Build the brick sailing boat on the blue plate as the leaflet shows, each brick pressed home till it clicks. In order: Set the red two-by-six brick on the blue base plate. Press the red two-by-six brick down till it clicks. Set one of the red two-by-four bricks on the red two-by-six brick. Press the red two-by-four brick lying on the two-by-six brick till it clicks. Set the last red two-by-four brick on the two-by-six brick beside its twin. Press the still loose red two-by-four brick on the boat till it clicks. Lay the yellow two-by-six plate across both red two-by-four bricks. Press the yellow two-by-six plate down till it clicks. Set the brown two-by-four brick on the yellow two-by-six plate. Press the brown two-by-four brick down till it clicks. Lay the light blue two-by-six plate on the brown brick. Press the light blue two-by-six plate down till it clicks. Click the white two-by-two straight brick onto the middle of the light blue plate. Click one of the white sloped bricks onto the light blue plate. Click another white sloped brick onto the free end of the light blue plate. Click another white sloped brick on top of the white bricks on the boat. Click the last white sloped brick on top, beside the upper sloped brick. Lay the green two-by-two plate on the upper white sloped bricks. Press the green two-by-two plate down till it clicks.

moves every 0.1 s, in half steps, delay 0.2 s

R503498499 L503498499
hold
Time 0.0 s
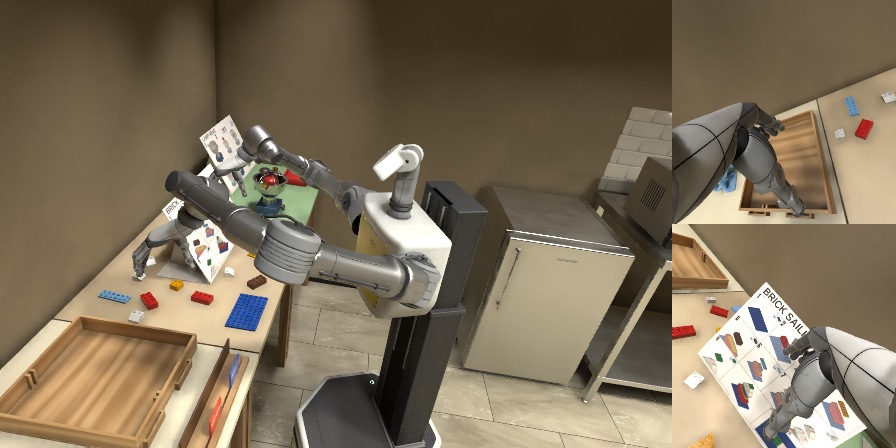C528 R422674604500600500403500475104t509490633i525612635m507613635r489613631e499671664 L410668482500600500597500525104t509510633i525388635m506387635r489387631e491609421

Lr499511501
Lr499545493
Li501500500r500563468
Lr501554443
Lr502526449
hold
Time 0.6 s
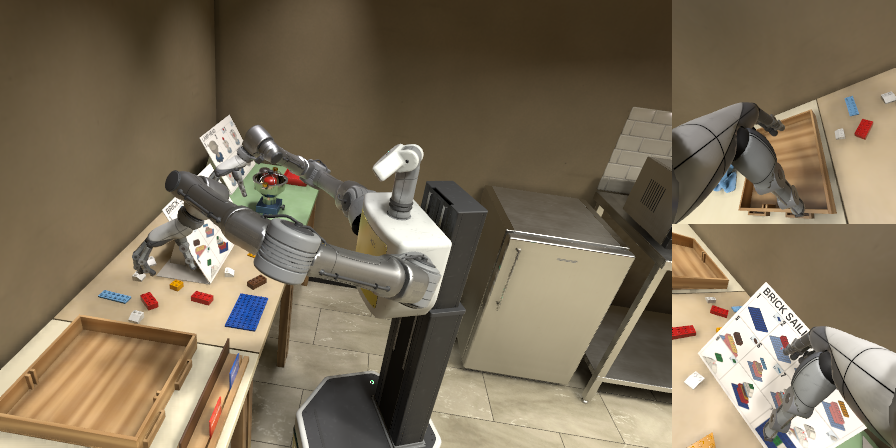C528 R422674604500600500403500475104t509490633i525612635m507613635r489613631e499671664 L410668482500600500597500525104t509510633i525388635m506387635r487443613e491609421

Lr500500492
Lt500498501i500501500r500499498
L505500498500504500500t501494501i500504501m500504500
L508502497500512500500t501491501i500508501m500507500
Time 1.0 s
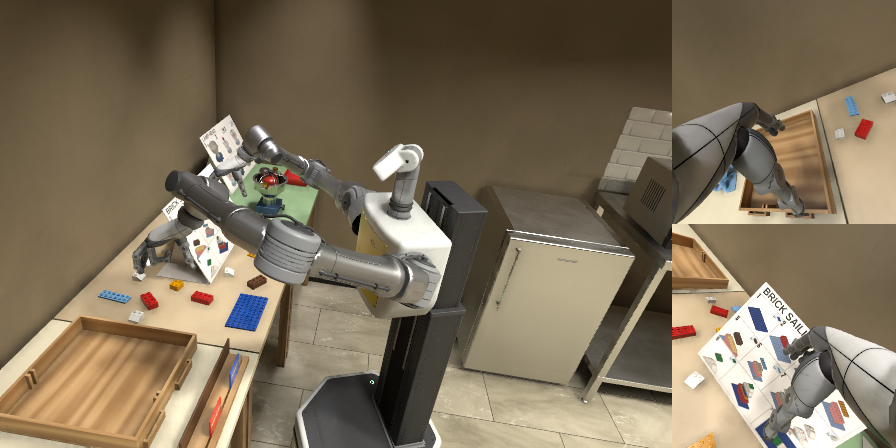C528 R422674604500600500403500475104t509490633i525612635m507613635r489613631e499671664 L410668482500600500597500525104t509510633i526388635m506387635r489457572e491609421

L523514503502518501500t502490500i500510500m500510500
L546532510502522501500t501493500i500511500m500511500
L569550515500526500500i500509500m500511500
L581560517500530500500t500498499i500504500m500505500
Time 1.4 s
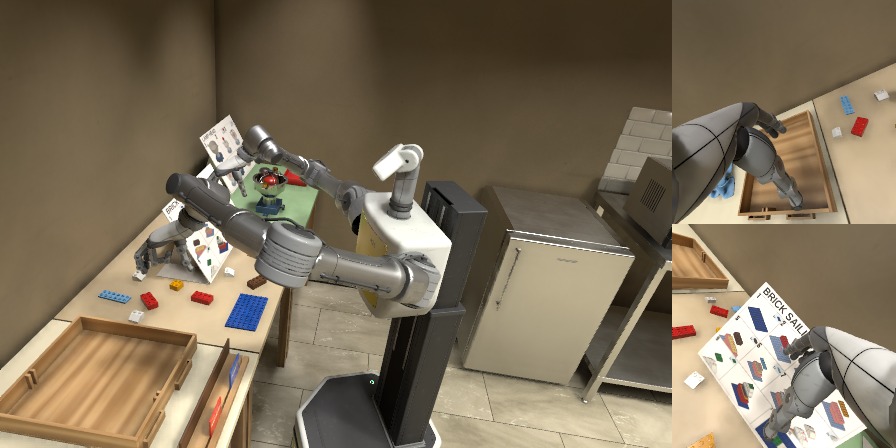C528 R422674604500600500403500475104t509490633i525612635m507613635r489613631e499671664 L412669483500600500598500518090t510502635i526396636m506394635r489456572e492610418

L588566520500530500500i500503500m500505500
L590568521501530498500t501496500i500503500
L590568521501530498500
L591568519501530498500t500497500
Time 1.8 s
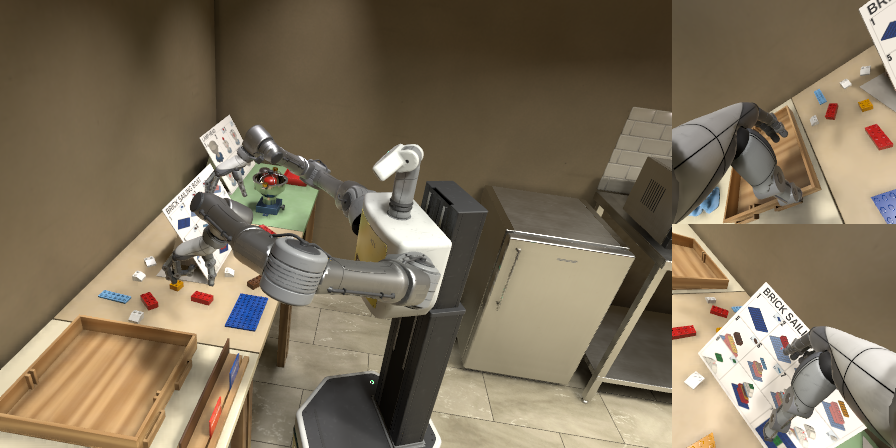C528 R422674604500600500403500475104t509490633i525612635m507613635r489613631e499671664 L430683487499600500600501495076t511497634i526405636m506405635r489456572e496615409

L593568520501530498500t500500499i500499500e502526483
L592568522501530498500t500493500i500503500m500504500r500500499e497526487
L590568521501530498500t500499500i500500499m500501500
L590568521501530498500t500497500m500501500
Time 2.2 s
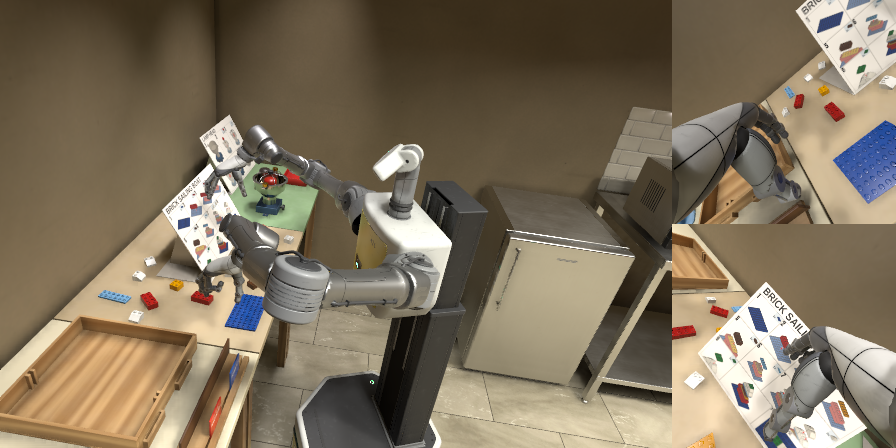C528 R422674604500600500403500475104t509490633i525612635m507613635r489613631e499671664 L448697492499600500597501474071t511494634i526406636m506406635r489456572e496620405

L585564518501528498500t500501500i500499500m500498500
L575556516500524500500
L563546514500520500500
L552536513500516500500
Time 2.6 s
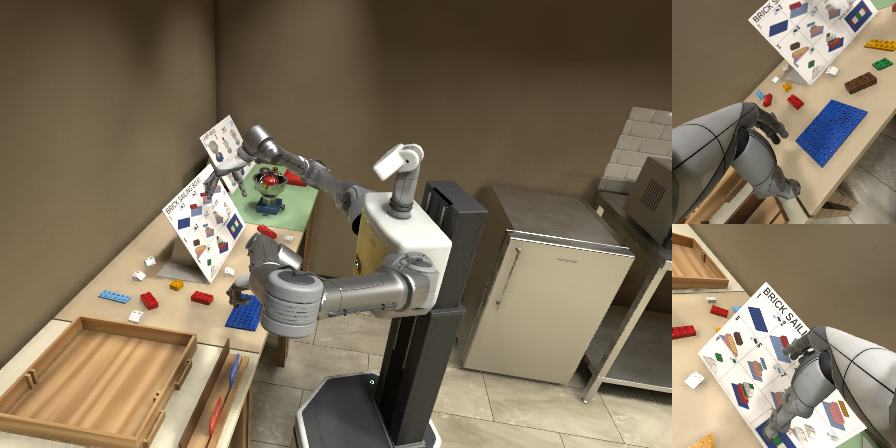C528 R422674604500600500403500475104t509490633i525612635m507613635r489613631e499671664 L465711496500600500589500455067t512491634i526407635m506407635r489456571e494628404

L534522508501510498500
L517510502
hold
hold
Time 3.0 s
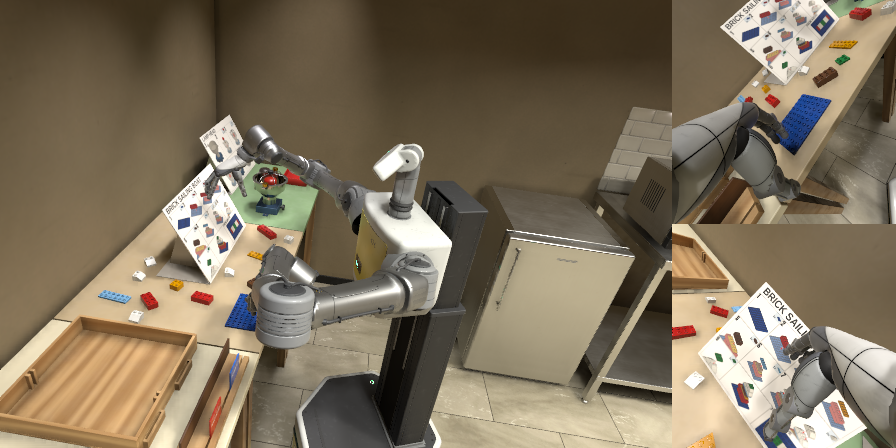C528 R422674604500600500403500475104t509490633i525612635m507613635r489613631e499671664 L474718499500600500584500447068t512491634i526407636m506407635r489456571e492633404

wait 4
L504498497
hold
L503498499
hold
R503496499
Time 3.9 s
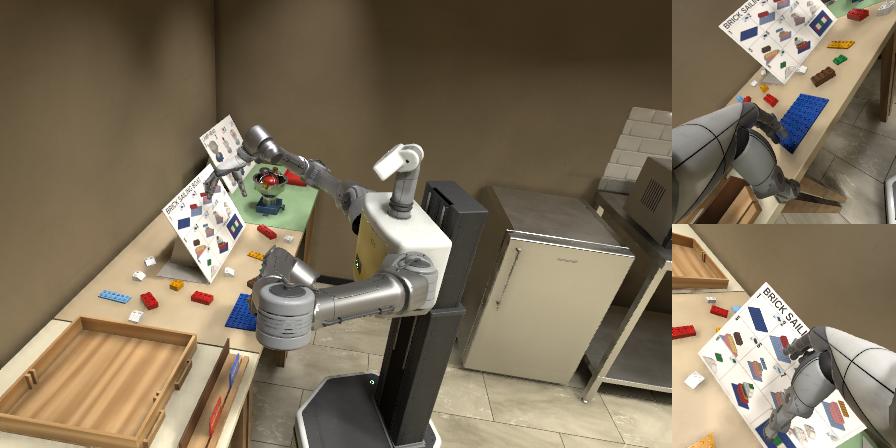C528 R422674604500600500403500475104t509490633i525612635m507613635r489613631e499671664 L475718498500600501584500446068t512491634i526407636m506407635r489456571e493633404

R503492499 L503492499e499488506
R504482497e498484499 L503482499e498478504
R504470497e498474499 L503472499e499472502
R504460497e498464499 L504464497e500466500
R503454499e498456499 L502454496e500456500
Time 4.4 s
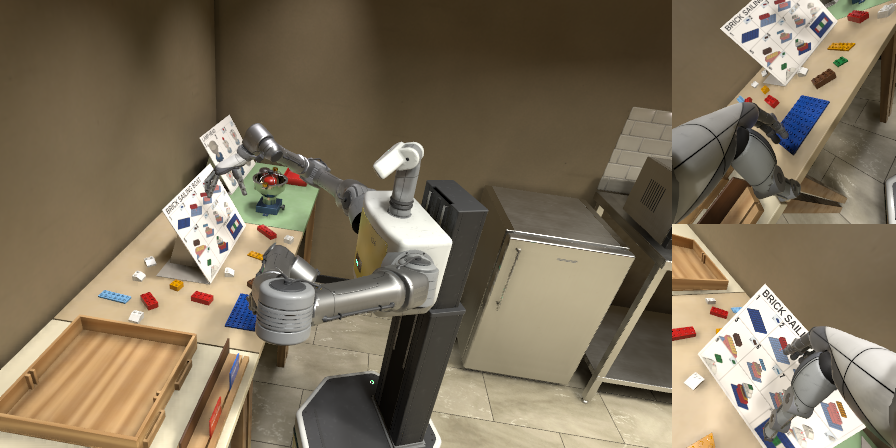C528 R422671604500600500403500475104t509490633i525612635m507613635r489613631e499668664 L475715499500600501584500446068t512491634i526407636m506407635r489456571e493629405

R503444499e498448499 L501444498e502448501
R503440499e496444500 L503440499e502446501
R503442499e496448500 L503444499e502448501
R503450499e498452499 L503450499e499454502
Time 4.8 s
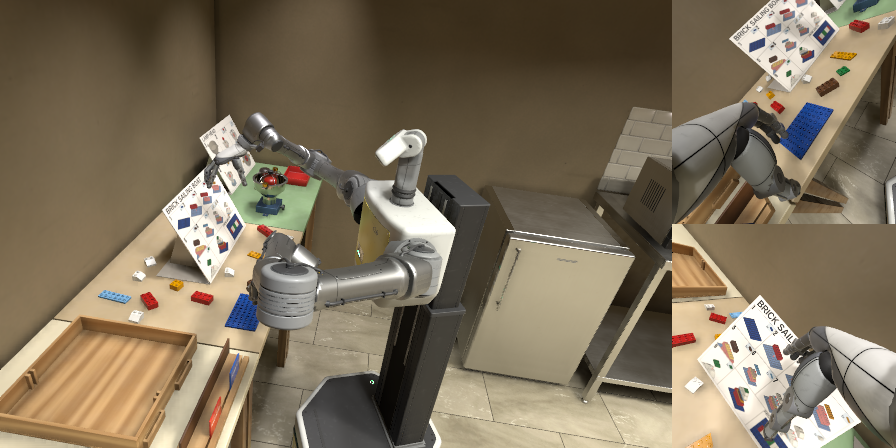C528 R422660604500600500403500475104t509490633i525612635m507613635r489613631e499657664 L475704498500600500584500446068t512491634i526407636m506407635r489456571e493618404

R503454499e498456499 L503456499e499458502
R503454499e498456499 L503454499e499456502
R504452497e498454499 L503454499e499456502
R504450497e498454499 L503452499e499456502
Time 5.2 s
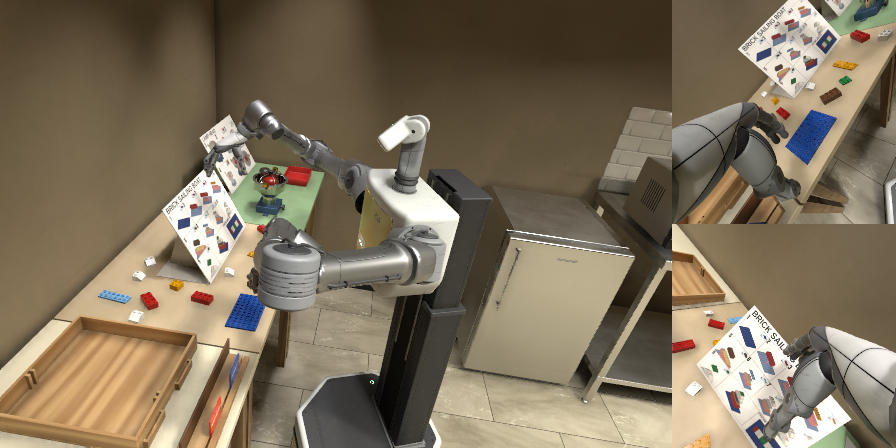C528 R422650604500600500403500475104t509490633i525612635m507613635r489613631e499648664 L475694498501600500584500446068t512491634i526407636m506407635r489456571e493608404

R503450499e498454499 L503452499e499456502
R503452499e498454499 L503454499e499456502
R503454499e498454499 L503454499e500456500
R504454497e498456499 L503454499e500456500
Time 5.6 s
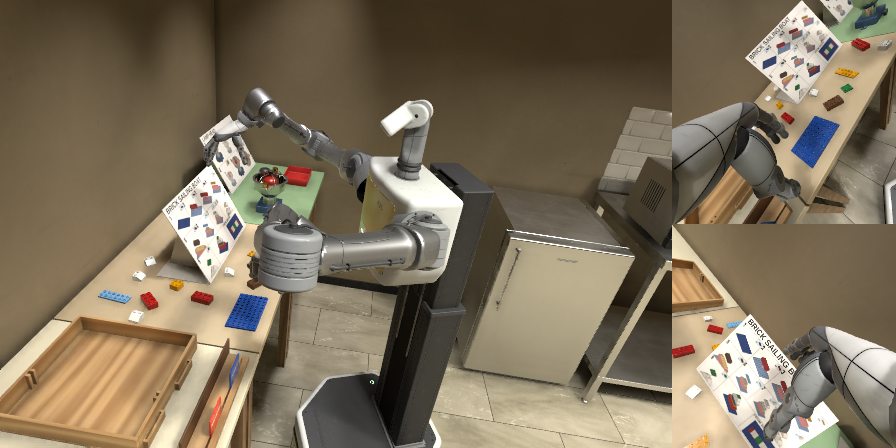C528 R422641604500600500403500475104t509490633i525612635m507613635r489613631e499638664 L475685499500600501584500446068t512491634i526407636m506407635r489456571e493599404

R504454497e498456499 L502454496e500456500
R504452497e498456499 L504454497e499456502
R503450499e498454499 L503452499e499454502
R503452499e498456499 L503454499e499458502
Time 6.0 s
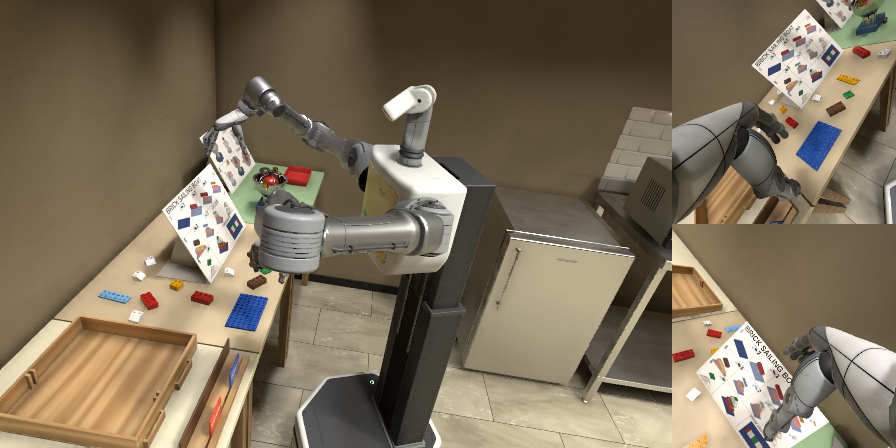C528 R422633604500600500403500475104t509490633i525612635m507613635r489613631e499631664 L474676498500600500584500446068t512491634i526407636m506407635r489456571e493592404

R504452500e498454499 L503454499e500456500
R505456498e498456499 L503456499e499458502
R504460497e498460499 L504462497e497462501
R503470499e501468498 L504470497e495470502
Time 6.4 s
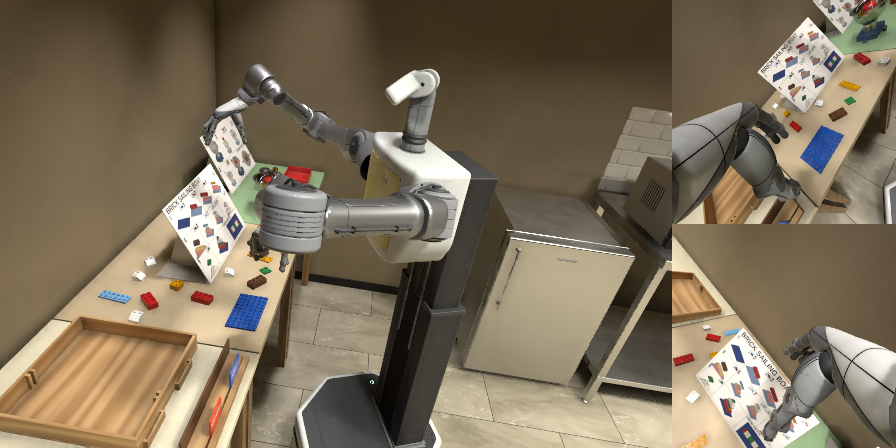C528 R422623604500600500403500475104t509490633i525612635m507613635r489613631e499622664 L475667499500600501584500446068t512491634i526407636m506407635r489456571e493582404

R503480499 L503480499
L503492499
hold
hold
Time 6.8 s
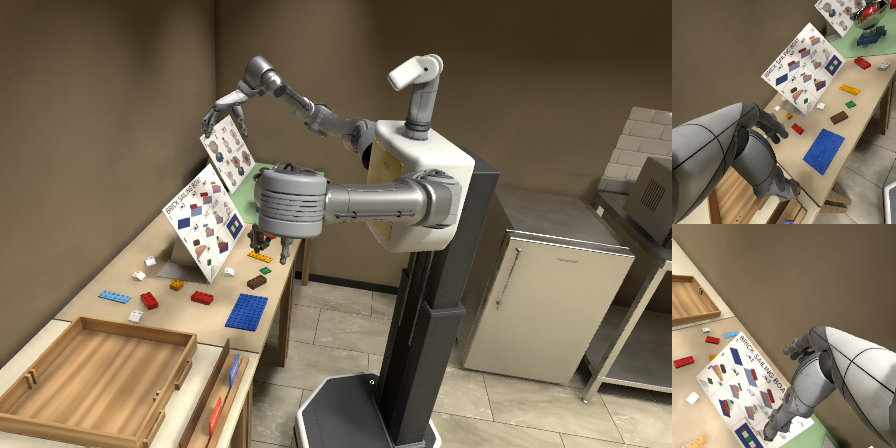C528 R422618604500600500403500475104t509490633i525612635m507613635r489613631e499615664 L475662499501600501584500446068t512491634i526407636m506407635r489456571e492576405

hold
hold
B501498497
B503493488
B505486477
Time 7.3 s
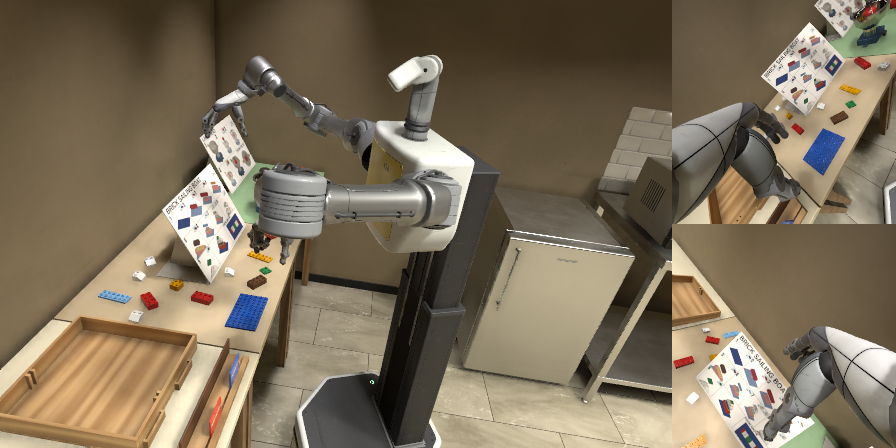C528 R422618604500600500403500475104t509490633i525612635m507613635r489613631e499615664 L475662499500600501584500446068t512491634i526407636m506407635r489456571e493576405

B507478465
B509471453
B511465443
L502498505 B512461435
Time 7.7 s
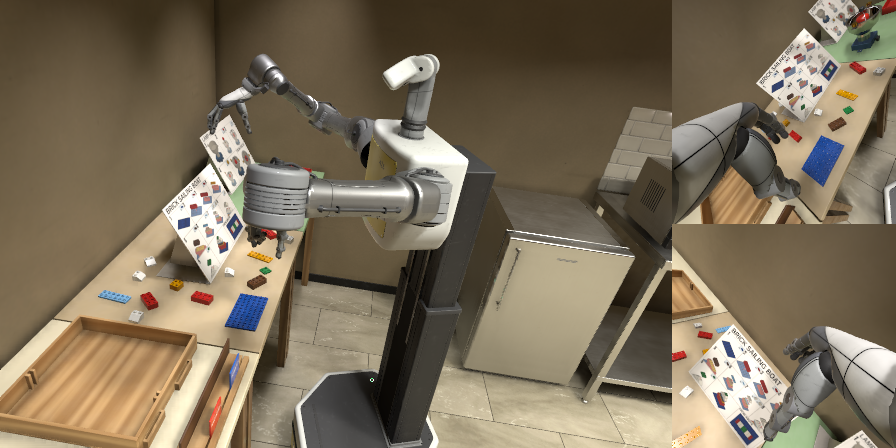C528 R425618616500600500402500481104t509490633i525612635m507613635r489613631e505615673 L470662508500600501581500441068t512491634i526407636m506407635r489456571e482576414

B513456428
B514453423
B515450419
B515450418
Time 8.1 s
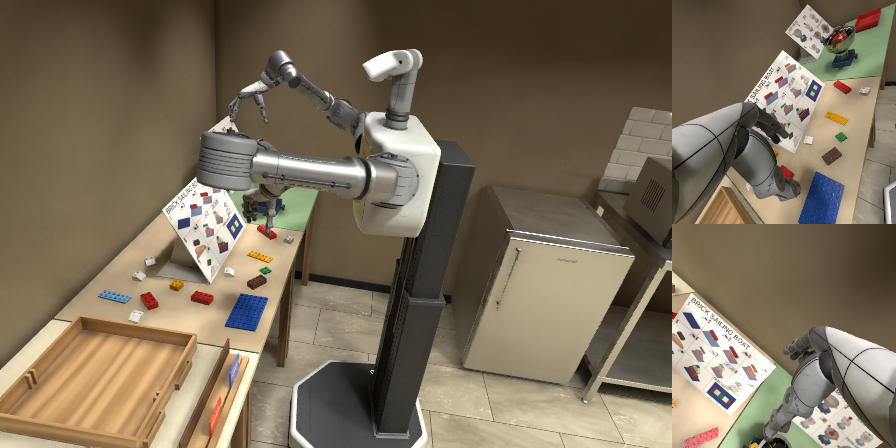C528 R435618657500600500400500499104t509490633i525612635m507613635r489613631e524615697 L460662542501600501569500428068t512491634i526407636m506407635r489456571e456576447

B514450418
B514451421
B513455426
B512459432
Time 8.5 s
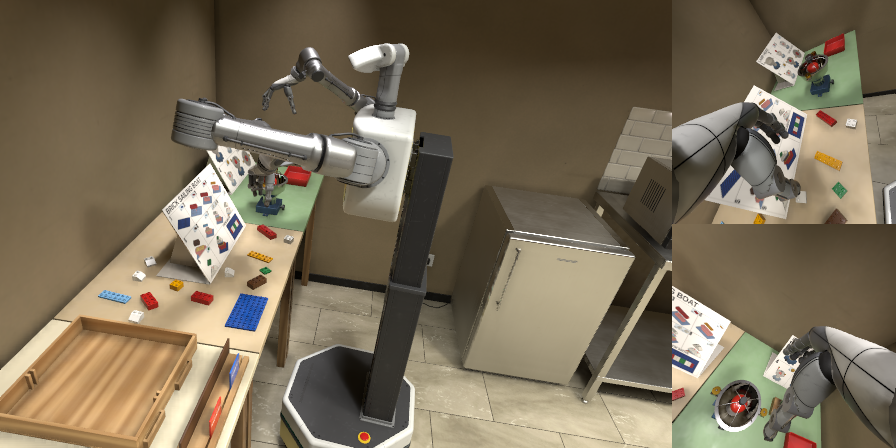C528 R463618711500600500403500525104t509490633i525612635m507613635r489613631e564615728 L457662593501600500548500412068t512491634i526407636m506407635r489456571e426576508

B511463439
B510469450
B508476460
B506483471
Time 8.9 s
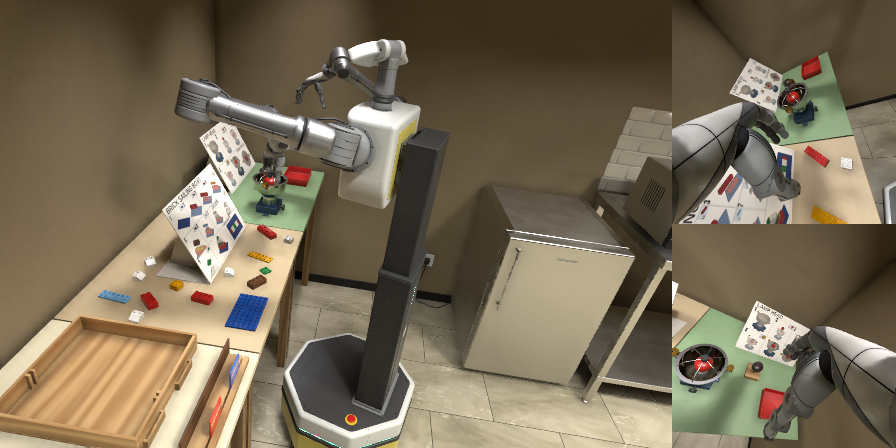C528 R489618740500600500409500541104t509490633i525612635m507613635r489613631e586615739 L463662625501600500532500405068t512491634i526407636m506407635r489456571e418576540

B504490484
hold
hold
hold
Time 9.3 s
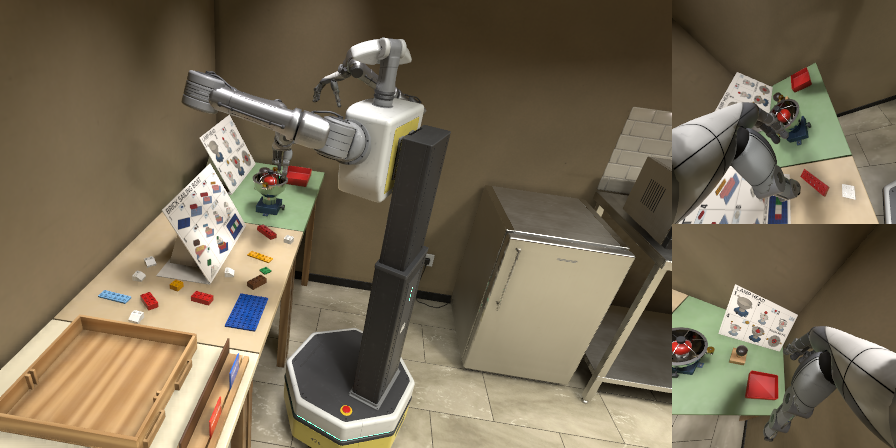C528 R504618754500600500413500549104t509490633i525612635m507613635r489613631e601615744 L468662642501600500523500403068t512491634i526407636m506407635r489456571e416576561

hold
hold
hold
hold
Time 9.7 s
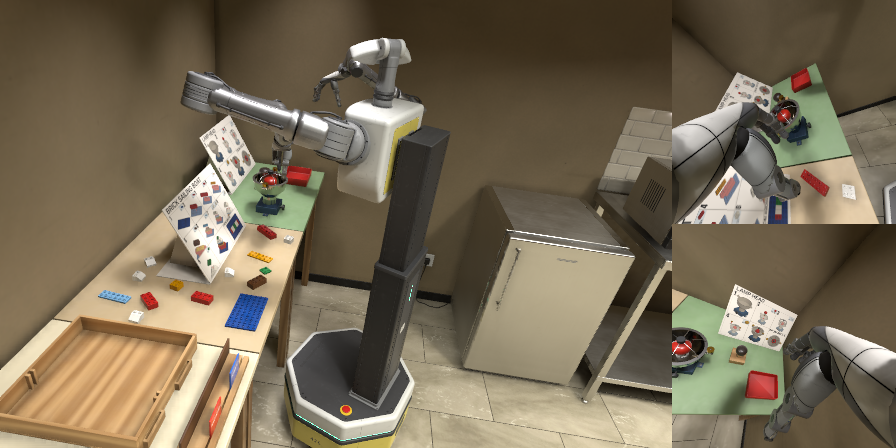C528 R504618753500600500413500549104t509490633i525612635m507613635r489613631e601615744 L468662641501600500524500403068t512491634i526407636m506407635r489456571e416576561

hold
L495514497500508500500
L491530500500514500500
L487546504500522500500
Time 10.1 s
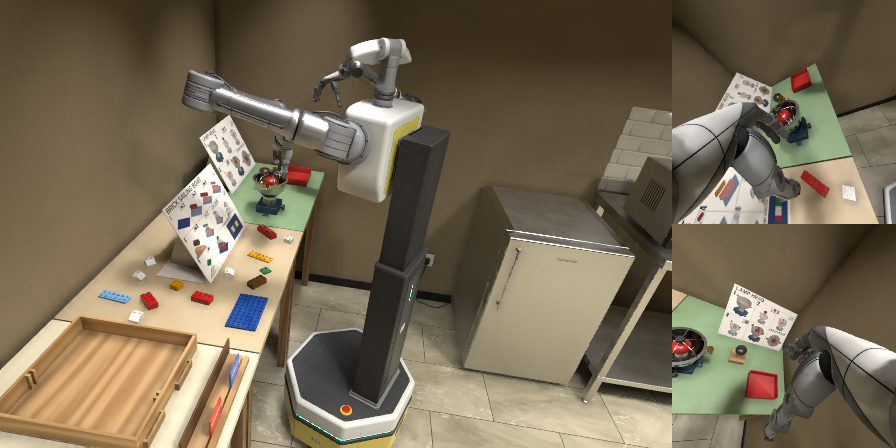C528 R504618754500600500413500549104t509490633i525612635m507613635r489613631e601615744 L468662641501600500523500403068t512491634i526407636m506407635r489456571e416576561

L483556507502526501500
L478566507502532501500
R502498496 L477574506500536500500
L477578506501538498500e503506530
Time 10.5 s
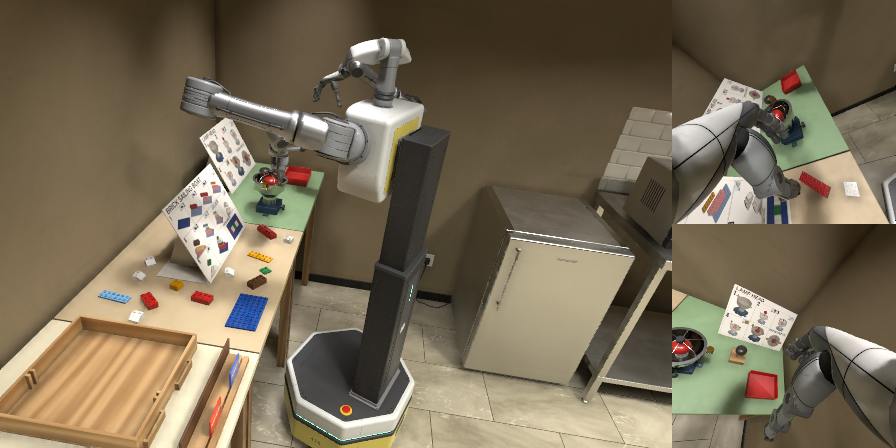C528 R504618754500600500413500549104t509490633i525612635m507613635r489613631e601615744 L465672643500600500507500400068t512491634i526407636m506407635r489456571e415582560

L478578509501540498500r500500501
L478578509503540499500
L475578510502538501500
L473578509502538501500
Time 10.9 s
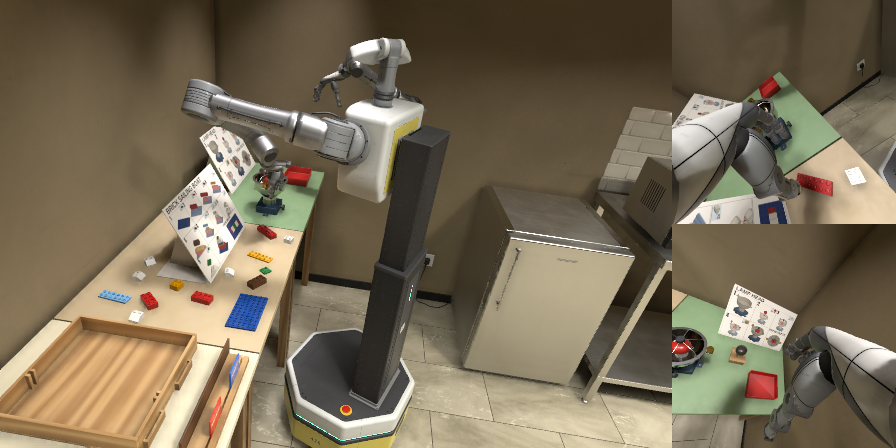C528 R504618753500600500413500549104t509490633i525612635m507613635r489613631e601615744 L461687645501600499482499402068t512491634i526407636m506407635r489456571e415582566

L473576509502538501500e555484640
L477572506500538500500e549518615
L478570504499538502500e544534594
L480562503499534502500e535542572
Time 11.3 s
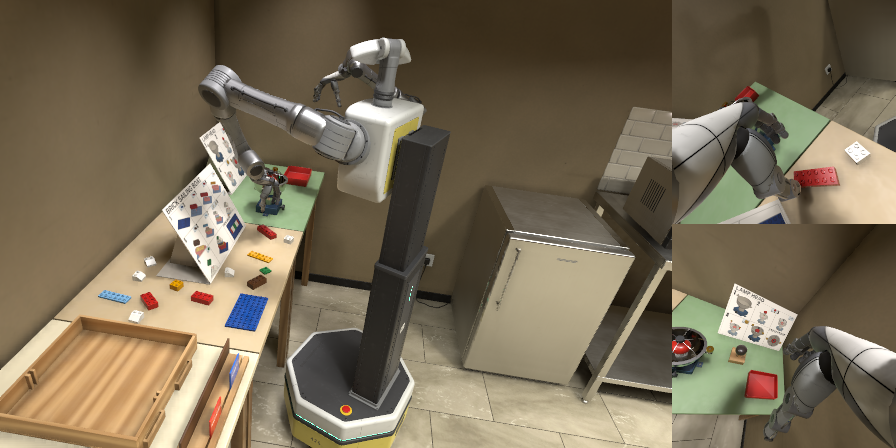C528 R504618754500600500413500549104t509490633i525612635m507613635r489613631e601615744 L454705647501600500452501412068t512491634i526407636m506407635r489456572e425579596

L485550503500530500500e530542556
L493530501500524500500
L498510499501518503500
L501498498501510503500
